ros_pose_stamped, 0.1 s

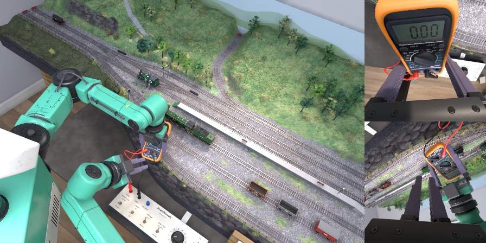R 361 179 193, 60 48 -64, -26 87 42, 13. L 408 286 105, 0 0 -100, 86 -50 0, 69. Camera 339 -249 936, 18 61 -77, 98 -18 9
right_pose: {position: {x: 0.3608, y: 0.1794, z: 0.1925}, orientation: {x: -0.050, y: 0.903, z: 0.249, w: 0.346}}
right_gripper: {position: 0.0129}
left_pose: {position: {x: 0.4081, y: 0.2859, z: 0.1048}, orientation: {x: 0.867, y: 0.498, z: 0.000, w: 0.001}}
left_gripper: {position: 0.0695}

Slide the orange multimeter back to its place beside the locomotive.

right_pose: {position: {x: 0.3606, y: 0.1792, z: 0.1926}, orientation: {x: -0.050, y: 0.903, z: 0.249, w: 0.346}}
left_pose: {position: {x: 0.4077, y: 0.2890, z: 0.1057}, orientation: {x: 0.868, y: 0.496, z: 0.000, w: 0.001}}
left_gripper: {position: 0.0596}
